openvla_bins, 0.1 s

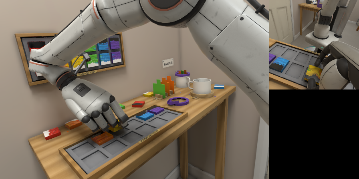R -59 115 530, 40 76 51, 67 13 -73, 26, tips 24 33 155, 24 97 156, 9 64 89, -14 61 79, -31 59 72. Base. Camera 280, -10 -96 -26

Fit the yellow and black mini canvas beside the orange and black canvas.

130 131 130 128 126 133 21 128 128 128 128 128 128 128 128 128 128 128 128 128 128 128 128 128 128
